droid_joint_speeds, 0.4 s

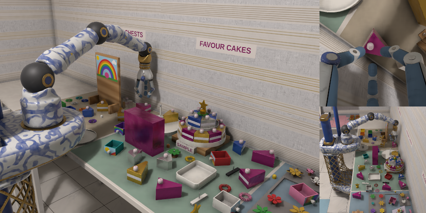R joints -15 62 -12 54 12 65 -97, 672 106 891, 0 0 -100, -20 98 0, 31, tips 0 -24 147, 21 12 147, -20 12 147. Torso joints 558. Base. Camera -324 -982 1391, 67 65 -36, 70 -71 2

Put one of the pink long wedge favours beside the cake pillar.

[0.03, 0.13, 0.02, -0.10, 0.00, -0.03, 0.00, 0.81, 0.000, 0.008, -0.001, -0.006, -0.004, -0.001, 0.007, -0.006, -0.002, 0.000, 0.000, 0.000, 0.000]
